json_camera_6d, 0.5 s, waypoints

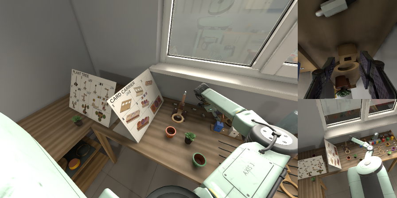R 475 114 703, 65 67 37, 42 -72 55, 47. Base. Camera 574, 0 -77 -64
{"arm": {"position": [0.475, 0.114, 0.703], "rotation": [-0.635, 0.202, 0.746, 0.423, -0.716, 0.555], "gripper": 0.047}, "base": [0.000, 0.000, 0.000]}

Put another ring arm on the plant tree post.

{"arm": {"position": [0.477, 0.117, 0.705], "rotation": [-0.635, 0.197, 0.747, 0.421, -0.722, 0.548], "gripper": 0.024}, "base": [0.000, 0.000, 0.000]}
